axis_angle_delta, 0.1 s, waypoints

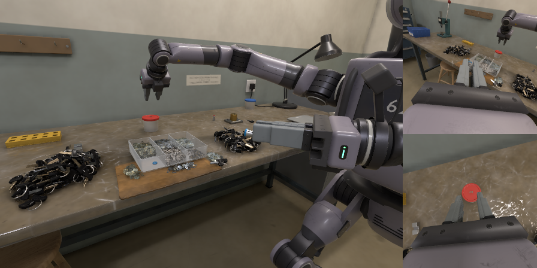R 477 -664 159, -5 -66 -75, -100 5 2, 34. L 464 -110 193, 53 -85 -8, -85 -53 0, 11. Camera 713 107 303, -48 -80 -35, -86 51 3

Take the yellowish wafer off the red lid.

right position: -0.3 -4.5 -2.0; rotation: -0.82 -0.18 -0.55 4.6
left position: 0.0 0.0 0.0; rotation: -0.56 0.00 -0.83 0.1; gripper: 0.0
